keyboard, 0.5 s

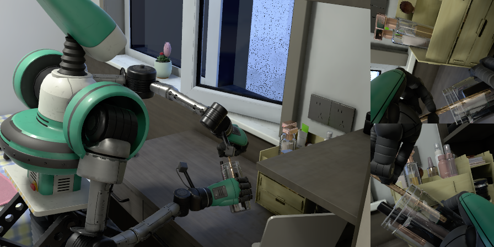R 192 687 1227, 52 39 76, 81 -51 -29, 28, tips 16 21 123, 21 68 124, 5 59 124, -12 64 121, -27 78 108. L 156 598 1258, -19 85 48, -93 0 -38, 0, tips 18 -36 106, 19 -52 108, 6 -44 67, -10 -42 60, -22 -41 54. Base. Camera 781, 1 37 93, 100 -3 0

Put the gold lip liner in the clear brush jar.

R> x15 L> thumb 0 1 0 index 0 -2 1
